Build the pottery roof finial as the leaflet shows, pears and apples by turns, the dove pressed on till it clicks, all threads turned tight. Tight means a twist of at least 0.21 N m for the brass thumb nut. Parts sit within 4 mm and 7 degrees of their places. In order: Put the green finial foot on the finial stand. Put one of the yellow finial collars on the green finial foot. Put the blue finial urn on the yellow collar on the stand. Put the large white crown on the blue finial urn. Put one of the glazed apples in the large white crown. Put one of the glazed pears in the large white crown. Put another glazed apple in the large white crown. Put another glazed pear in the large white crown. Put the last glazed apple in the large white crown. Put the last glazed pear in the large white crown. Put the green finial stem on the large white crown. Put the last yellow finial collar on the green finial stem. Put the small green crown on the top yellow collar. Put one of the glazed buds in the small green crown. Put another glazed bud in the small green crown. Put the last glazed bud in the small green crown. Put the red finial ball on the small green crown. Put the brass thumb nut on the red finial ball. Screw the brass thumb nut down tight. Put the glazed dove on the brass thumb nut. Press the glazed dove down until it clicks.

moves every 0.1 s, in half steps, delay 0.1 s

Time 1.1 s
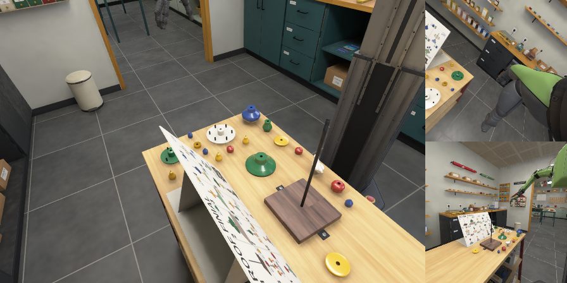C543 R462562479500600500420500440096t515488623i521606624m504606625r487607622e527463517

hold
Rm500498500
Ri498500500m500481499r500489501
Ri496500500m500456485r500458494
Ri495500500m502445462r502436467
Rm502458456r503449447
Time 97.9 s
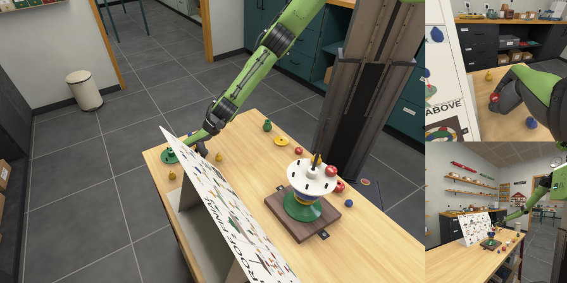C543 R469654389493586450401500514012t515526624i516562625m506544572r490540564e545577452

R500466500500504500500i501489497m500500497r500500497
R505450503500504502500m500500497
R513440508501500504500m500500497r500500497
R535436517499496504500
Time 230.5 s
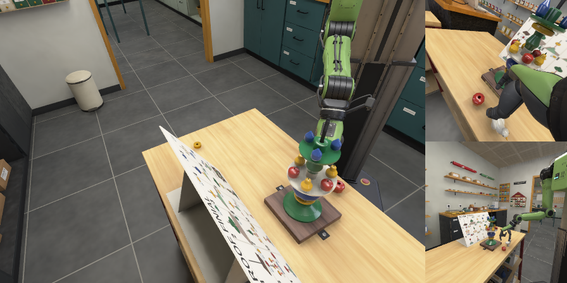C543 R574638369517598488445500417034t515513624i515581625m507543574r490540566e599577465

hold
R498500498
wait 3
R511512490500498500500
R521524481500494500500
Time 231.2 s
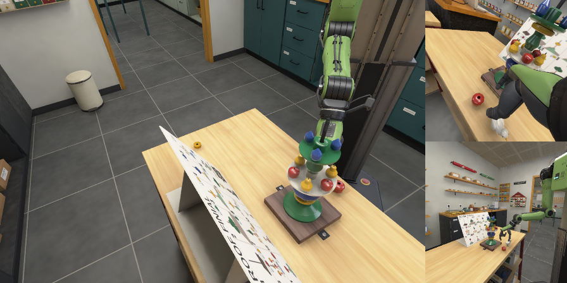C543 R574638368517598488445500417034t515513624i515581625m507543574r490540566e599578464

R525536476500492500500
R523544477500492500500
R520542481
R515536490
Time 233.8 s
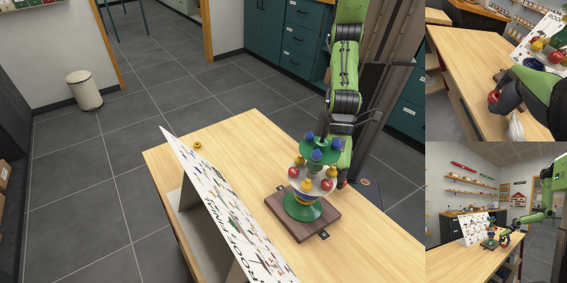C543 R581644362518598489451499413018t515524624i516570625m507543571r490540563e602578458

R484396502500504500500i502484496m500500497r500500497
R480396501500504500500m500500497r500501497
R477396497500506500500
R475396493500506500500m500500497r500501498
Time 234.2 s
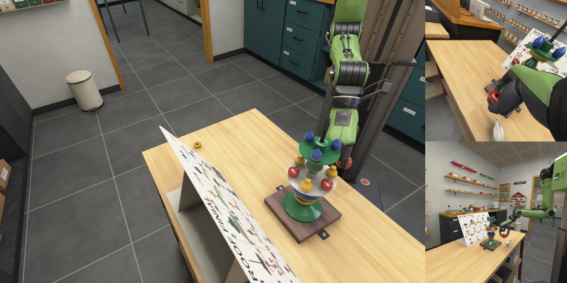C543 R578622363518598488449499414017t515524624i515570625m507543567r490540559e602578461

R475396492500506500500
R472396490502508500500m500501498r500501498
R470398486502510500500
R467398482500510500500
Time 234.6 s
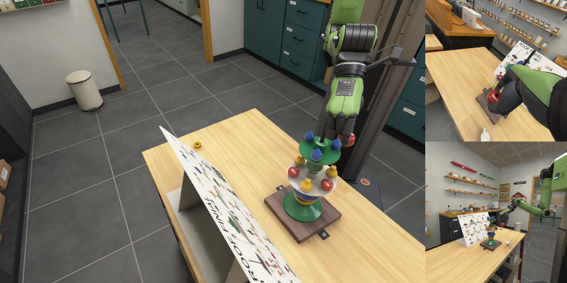C543 R572600362517598487444499417018t515525624i516570625m507544564r490542557e596578455

R467400480500512500500m500501499r500501499
R462402475502512500500
R455408470502514502500
R446420459502516502500
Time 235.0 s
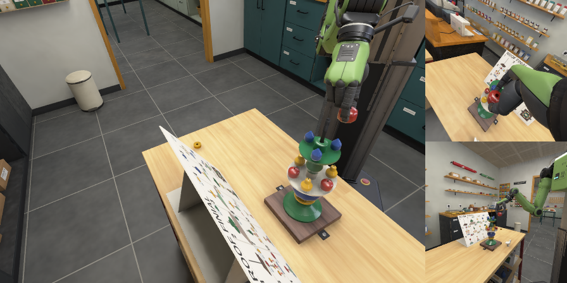C543 R565578357516598486437499422018t515525624i516570625m507545563r490543555e585575441

R439438454502516502500
R445470457500516500500
R457498470498512498500
R476508485498508500500
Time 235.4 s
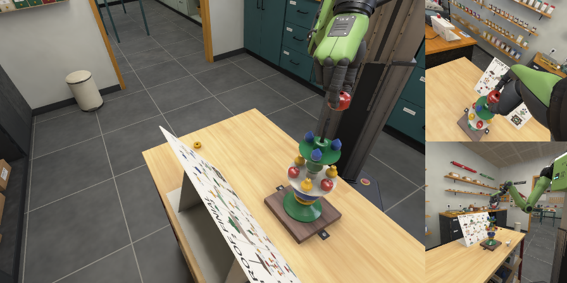C543 R553565348514598485428500430018t515525624i516570625m507545563r490543555e574568426

hold
hold
hold
R502502498502498500500
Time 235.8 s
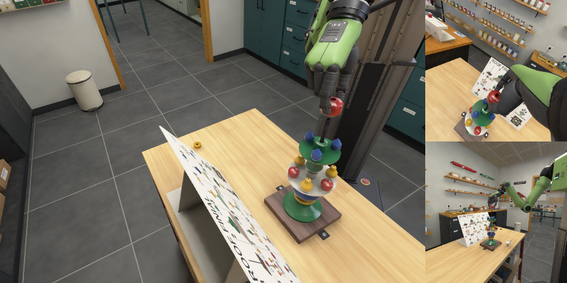C543 R550566346514598484426500433018t515525624i516570625m507545563r490543555e572568426

R503506495502496502500
R503510495502496502500
R502512500
R502512500
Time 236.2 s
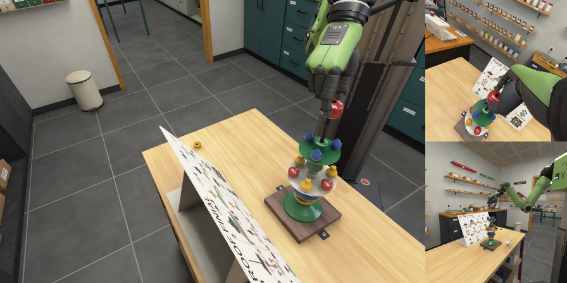C543 R550568346514598486428500431018t515525624i516570625m507545563r490543555e573568425

R502512500500500500500
R500512500t503516496
R500512500
R500508500
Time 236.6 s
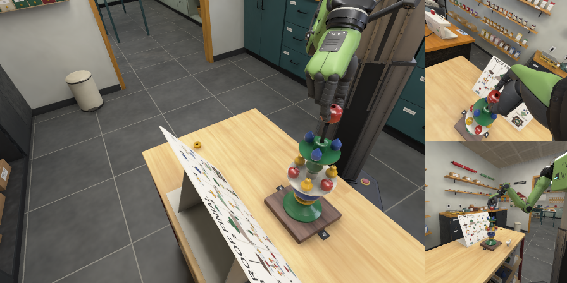C543 R550570346514598486428500431018t515524624i516570625m507545563r490543555e574569427

hold
hold
R502522500500498500500
R502544500
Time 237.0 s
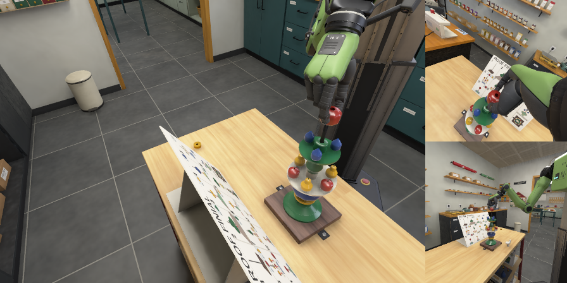C543 R550571346514598486428500431018t516524624i516570625m507545563r490543555e574569427

R502554500500498500500
R502550500
R502538500500498500500
R502526500
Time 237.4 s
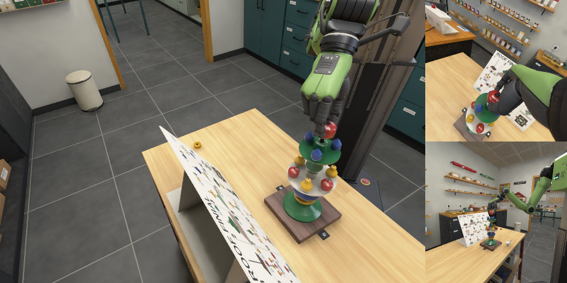C543 R550581346514598486429500430018t516524624i515570625m507545563r490543555e576571432

hold
hold
hold
R500502500t501512497i501487497
Rt500504499i500496499
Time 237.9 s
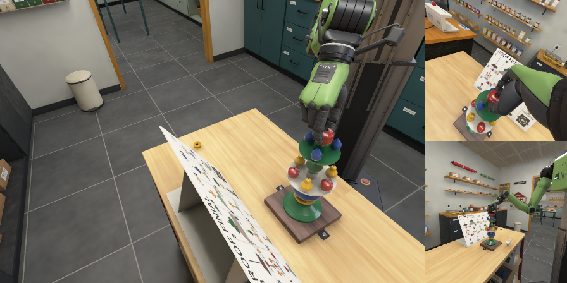C543 R550585346514598486429500429018t516525624i515570625m507545563r490543555e576572434

Rt500499500i500501500
Rt500498500i500502500
Rt500497500i500503500
Rt500496500i500504500
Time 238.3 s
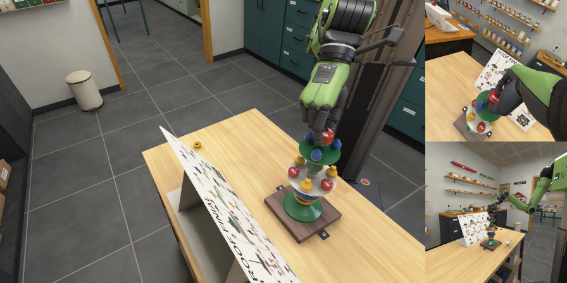C543 R550585346514598486429500429021t516523624i515572625m507545563r490543555e576572434

Rt500494500i500505500m500499505r500498505
Ri500503500m500499506r500499505
Rm500500506r500499505
Rm500500506r500499506
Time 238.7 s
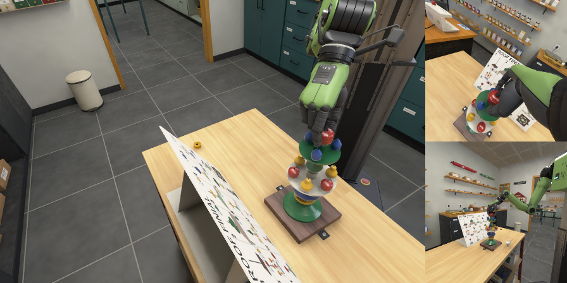C543 R550585346514598486429500429028t515517624i515577625m507544567r490541559e576572434

Rm500499505
Rr500499504
Rm499500502
R500498500r500500501
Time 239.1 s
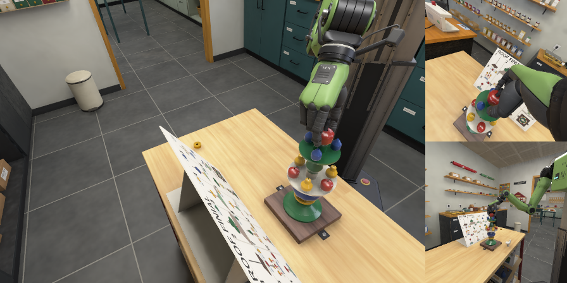C543 R550585346514598486429500429029t515516624i515577625m507543573r490540565e576572434

R500494500m500500501
R496476503500502500500
R491458509500506500500
R486462518496514499500
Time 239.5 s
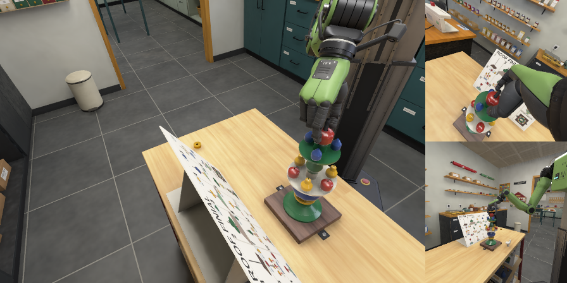C543 R550581346514598486428500430029t515516624i515577625m506543574r490540566e576571433

R478482531492522497500
R461516554492526499500
R447544568492528501500
R440560573494528503500
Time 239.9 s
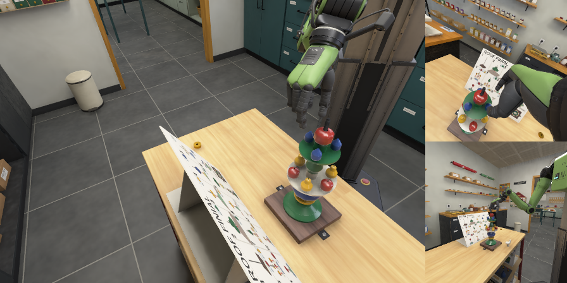C543 R543581355512597479418497443029t516516624i515577625m506543574r490540566e571572440

R437564570494526503500
R437564566494524503500
R437564566496522503500
R435564568496520501500
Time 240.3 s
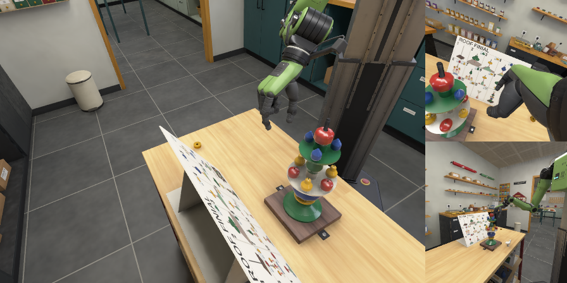C543 R530594369506596473409494459029t516516624i515577625m506543574r490540566e562570461

R435562568496520501500
R435560568496520499500
R433560570496520499500
R433558570496518499500
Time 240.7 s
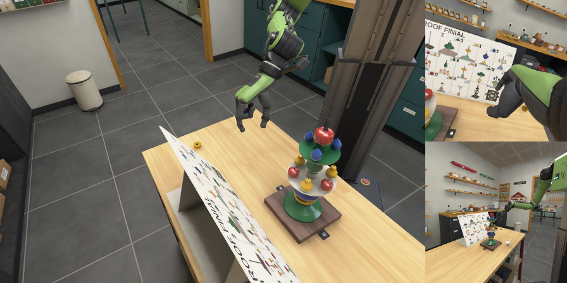C543 R516608384502595470404494474029t516516624i515577625m506543574r490540566e554564477

R433556570496518499500
R433556570495518497500
R433554570495518497500
R434552572495518497500
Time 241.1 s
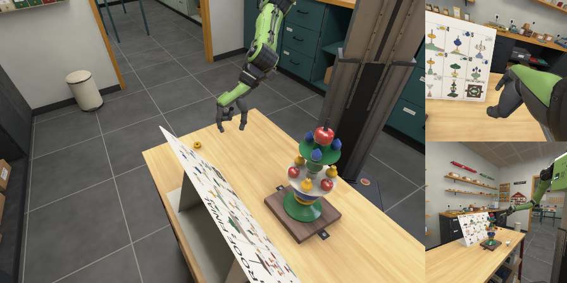C543 R502621399500594466401495487029t516516624i515577625m506543574r490540566e548557486

R434552574495518497500
R434552574495518497500
R436552574495518497500
R436548576495520497500
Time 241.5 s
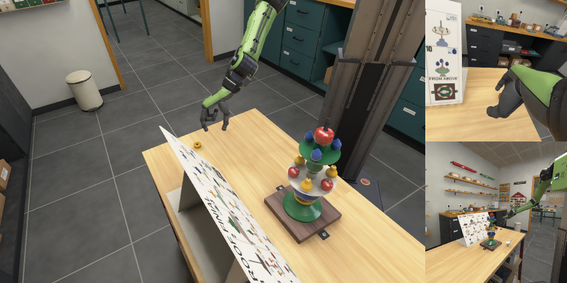C543 R488632414498593463400498500029t516516624i515577625m506543574r490540566e546553489

R438546574496518499500
R449538564496516499500
R462528548496512499500
R479512523
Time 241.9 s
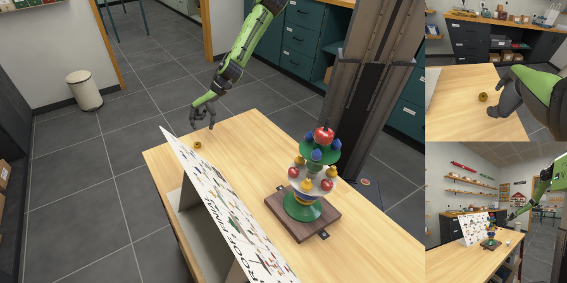C543 R477642429495592460401500512029t516516624i515577625m506543574r490540566e545553487

R493502505500502500500
hold
hold
R500500500
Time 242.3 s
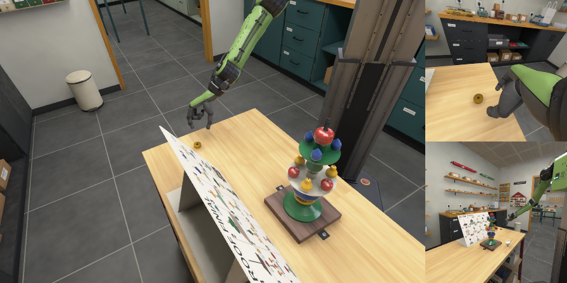C543 R475642431494591460401500514029t516516624i515577625m506543574r490540566e545554486

hold
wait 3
R495512479500502500500t499501500
R488524459500504500500t500505500i501495500m500500499
R485534454t499500500i500500501m499500500
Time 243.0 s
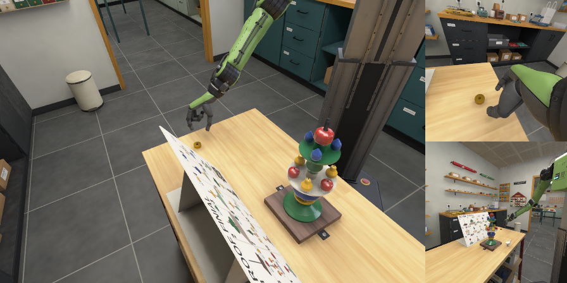C543 R474644428494591459401500515029t515516624i515577625m506543574r490540566e545555484

R486536460t500500501i500500501
R492532471500498500500t500499500i500502500
R495524482500496500500
R497516492m501500500
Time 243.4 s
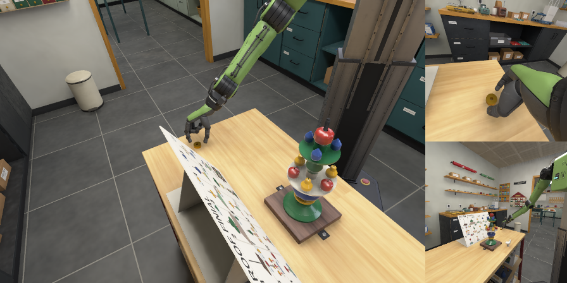C543 R472652420494591459401500514027t515517625i515576626m506543574r490540566e547561468

R497512494
R499510494
R499508492
R499504496
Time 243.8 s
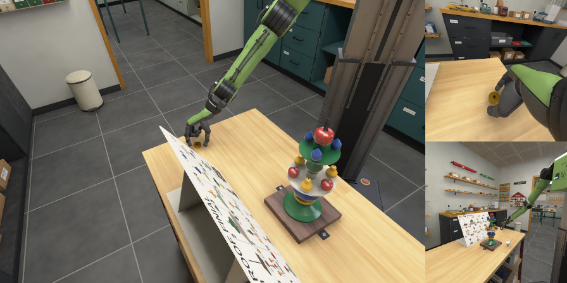C543 R472654419495591459401500514027t515518624i515576625m507543574r490540566e547561461

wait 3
Rt499499500
hold
R498500502
R499500504
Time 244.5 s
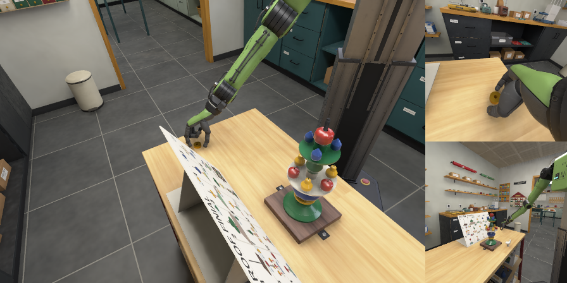C543 R472655419495591459401500514027t515518624i515576625m507543574r490540566e546561459

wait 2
Rt499499501
hold
Rt500505500i500495500
Rt500506500
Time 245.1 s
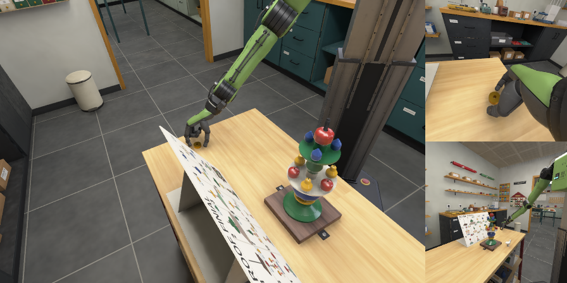C543 R472655419494591459401500514028t515518625i515576625m507543574r490540566e546561459

Ri500495500
R498502498t499506500i499495500
Rt499506500i499495500
Ri500495500
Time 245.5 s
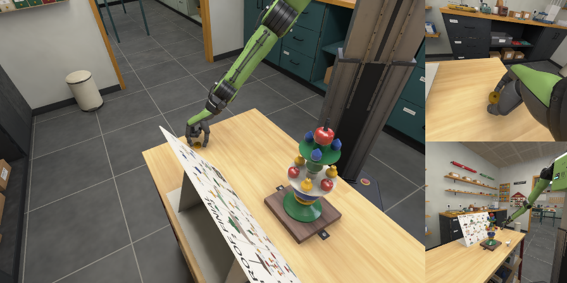C543 R472655419495591459401500514020t516521625i515570626m507543574r490540566e546561459

Rt499507499i500494500
Rt499508499i500494500
R496502501i500499500
Rt500508498i501493498
